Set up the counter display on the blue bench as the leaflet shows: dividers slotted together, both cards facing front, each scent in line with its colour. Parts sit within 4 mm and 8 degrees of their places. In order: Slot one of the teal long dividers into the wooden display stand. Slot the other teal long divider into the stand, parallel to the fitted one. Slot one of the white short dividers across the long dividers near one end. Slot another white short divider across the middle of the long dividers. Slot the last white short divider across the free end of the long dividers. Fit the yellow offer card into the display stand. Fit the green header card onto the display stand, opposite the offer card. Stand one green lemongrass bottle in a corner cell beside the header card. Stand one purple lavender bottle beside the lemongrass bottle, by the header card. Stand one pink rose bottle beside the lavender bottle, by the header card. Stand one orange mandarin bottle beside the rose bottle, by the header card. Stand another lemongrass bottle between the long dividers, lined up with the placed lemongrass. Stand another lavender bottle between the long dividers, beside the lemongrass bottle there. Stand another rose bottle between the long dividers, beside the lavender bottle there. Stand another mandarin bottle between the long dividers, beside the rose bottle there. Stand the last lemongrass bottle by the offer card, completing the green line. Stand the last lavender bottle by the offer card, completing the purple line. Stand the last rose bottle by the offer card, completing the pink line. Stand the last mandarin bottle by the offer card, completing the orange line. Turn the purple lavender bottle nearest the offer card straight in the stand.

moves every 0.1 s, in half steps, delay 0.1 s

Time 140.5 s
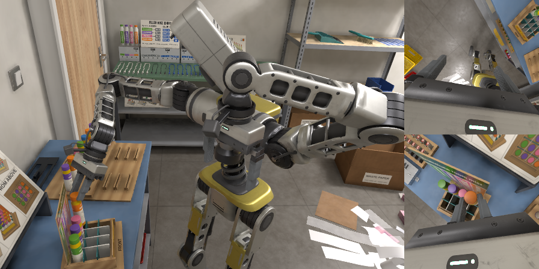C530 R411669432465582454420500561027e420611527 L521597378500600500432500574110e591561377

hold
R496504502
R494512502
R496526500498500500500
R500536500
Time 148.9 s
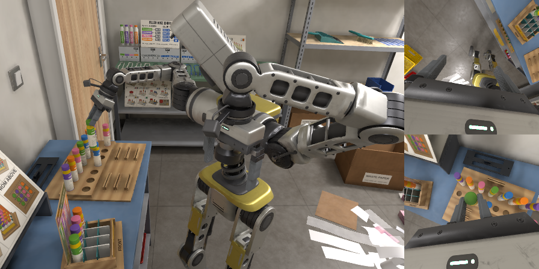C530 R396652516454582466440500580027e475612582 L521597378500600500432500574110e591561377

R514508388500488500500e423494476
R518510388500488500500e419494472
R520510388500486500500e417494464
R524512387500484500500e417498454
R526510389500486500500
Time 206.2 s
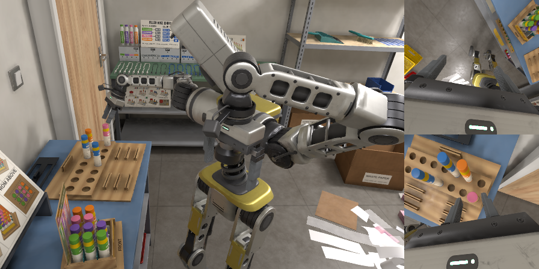C530 R393679580459586471442500581044e486626582 L521597378500600500432500574110e591561377

R496538498
R498526498
R500512498
R500504500
hold
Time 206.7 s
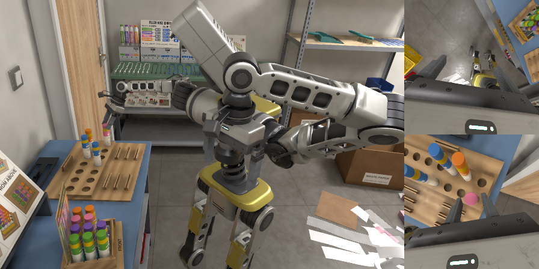C530 R392686579459586470442500581044e484628581 L521597378500600500432500574110e591561377

R500500500502500500479
R500500500
R500500500500500500500
hold
hold
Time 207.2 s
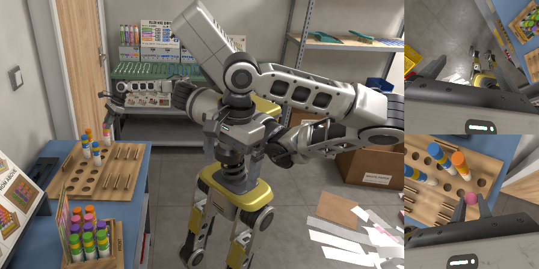C530 R392686579459587471442500581027e485628581 L521597378500600500432500574110e591561377

hold
R500486500
R500472500
R504456500
R512444500
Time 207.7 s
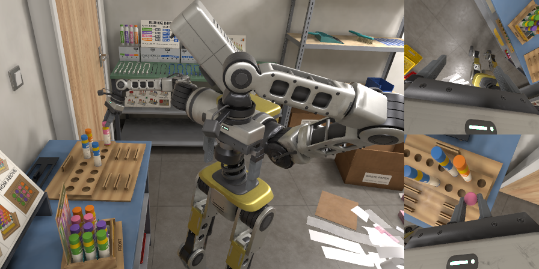C530 R392681579459587471442500581027e485626582 L521597378500600500432500574110e591561377

R536436499
R558432493500498500500
R566434475500494500500e562484503
R559440453498490500500e556490499
R538458425498490500500e536494497
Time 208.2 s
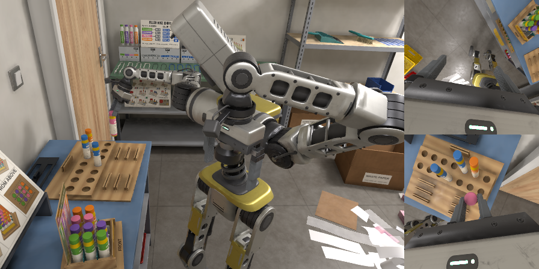C530 R406664574460587470439500579027e499621583 L521597378500600500432500574110e591561377

R516474402500490500500
R500488388500490500500
R492494384498490500500
R488498386498490500500
R488498386500490500500
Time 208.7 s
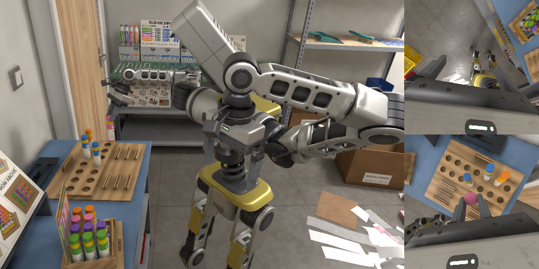C530 R406660546463586466432500574027e496618583 L521597378500600500432500574110e591560377

R492496386500492500500e444494501
R494496386500492500500e436498497
R496496388498492500500
R500496388498492500500
R504498388500490500500
